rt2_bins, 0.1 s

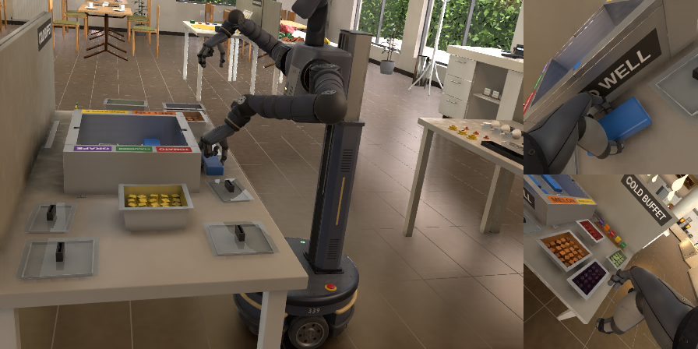R 371 -369 219, 0 0 -100, 96 27 0, 66, tips 15 6 124, 24 87 125, 6 88 125, -10 40 66, -22 39 60. L 449 289 5, -1 1 -100, -100 -4 1, 50, tips 15 -14 124, 24 -79 125, 6 -79 125, -10 -40 63, -21 -39 58. Base. Camera 701 1918 576, -24 -91 -34, -97 22 9

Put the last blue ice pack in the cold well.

0 128 128 128 128 128 128 80 128 128 128 128 128 128 128 128 128 128 128 128 128 128 128 128 128 138 128 128 128 161 128 127 128 128 129 128 128 129 128 128 128 127 128 128 127 128 128 128
